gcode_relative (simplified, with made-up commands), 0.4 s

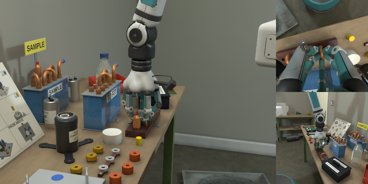R 521 29 44, 0 0 -100, 79 62 0, 23, tips 0 -21 146, 15 -5 146, 9 10 147, -14 18 146, -10 -4 146. Base. Camera 22 862 414, 50 -82 -29, -85 -52 1

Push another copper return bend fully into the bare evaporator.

G91 G1 X2.5 Y1.7 Z37.6 A0.0 B0.0 C-1.5 S7.5
